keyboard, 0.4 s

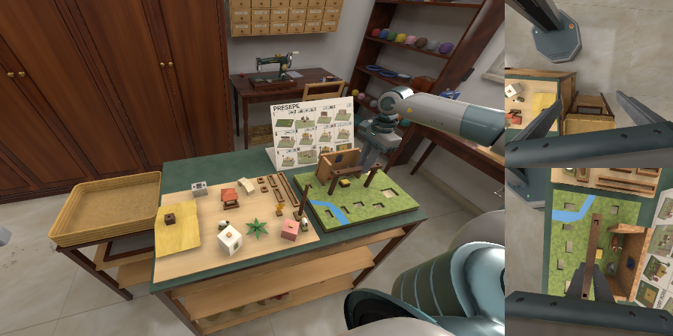R 413 497 560, 0 100 0, -25 0 97, 19. L -468 296 136, 0 100 0, -89 0 -45, 128. Base. Head -27 41. Camera 1447, 0 66 75, 100 0 0

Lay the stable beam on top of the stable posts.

R> f4 x10
